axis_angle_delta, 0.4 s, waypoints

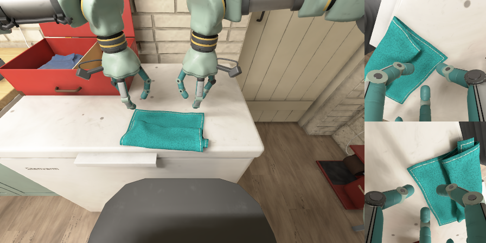R 475 -37 95, -2 7 -100, -53 84 7, 42, tips 0 -29 147, 25 15 147, -25 14 147. L 470 146 95, -2 -7 -100, 47 88 -7, 41, tips 0 29 147, 25 -14 147, -24 -14 147. Base. Head 0 48. Camera 105 1 401, 67 0 -75, 0 -100 0

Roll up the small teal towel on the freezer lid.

right position: 0.6 -1.5 -4.5; rotation: -0.39 -0.17 -0.90 5.8; gripper: 4.2; thumb: 0.0 0.0 0.0; index: -0.1 0.0 0.0; middle: 0.1 0.0 0.0
left position: 2.5 0.5 -4.5; rotation: 0.33 -0.19 -0.93 6.2; gripper: 4.2; thumb: 0.0 0.0 0.0; index: -0.1 0.0 0.0; middle: 0.0 0.0 0.0
